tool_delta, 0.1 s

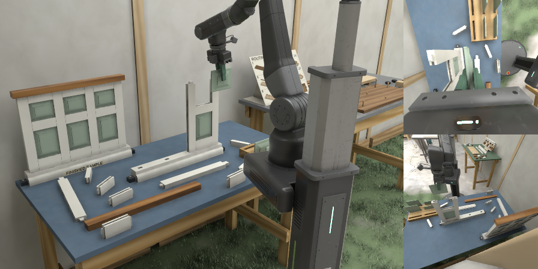R 88 409 1721, 14 98 11, 62 0 -78, 12. Base. Camera 821, 0 37 93, 100 0 0

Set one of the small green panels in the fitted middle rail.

R485480468500500500488
